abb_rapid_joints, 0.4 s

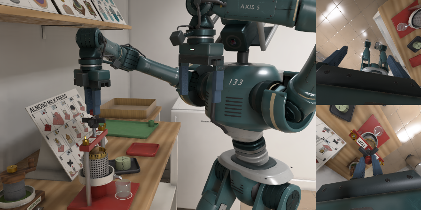R joints 112 18 -92 63 -73 103 27, 543 -103 286, 0 1 -100, -34 94 1, 19. L joints 150 39 -118 101 135 -97 53, 376 182 362, 0 0 -100, 0 -100 0, 110. Torso joints 413. Base. Camera 843 736 491, -52 -83 -21, -85 53 0
T_ROB_R: MoveAbsJ [111.9,17.6,-92.3,63.1,-72.9,102.8,27.3], vmax, fine, tool0;
T_ROB_R: g_MoveTo 19.0;
T_ROB_L: MoveAbsJ [149.7,38.9,-117.8,100.6,135.2,-96.6,53.0], vmax, fine, tool0;
T_ROB_L: g_MoveTo 110.0;
Set_torso [413.3];
Set_base [0.0,0.0,0.0];

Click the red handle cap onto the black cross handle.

T_ROB_R: MoveAbsJ [110.5,18.5,-92.7,64.9,-73.6,101.3,27.9], vmax, fine, tool0;
T_ROB_R: g_MoveTo 10.1;
T_ROB_L: MoveAbsJ [149.6,38.8,-117.8,100.5,135.3,-96.6,52.9], vmax, fine, tool0;
Set_base [-0.1,-0.1,0.0];
